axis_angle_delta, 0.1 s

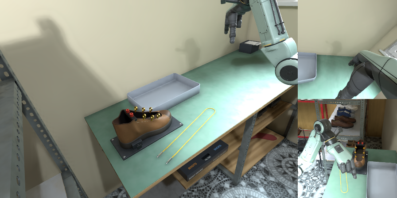R 635 -322 359, 9 -4 -100, 37 -93 6, 80, tips 20 -13 147, 20 121 150, 8 52 91, -13 48 80. Base. Camera 491 628 622, 48 -68 -55, -85 -50 -13

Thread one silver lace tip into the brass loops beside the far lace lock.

position: 0.0 0.4 -0.2; rotation: -0.31 -0.05 0.95 1.6; gripper: 7.3; thumb: 0.0 0.7 0.1; index: 0.0 -0.6 0.0; middle: 0.0 0.1 -0.1; ring: 0.0 0.0 0.0
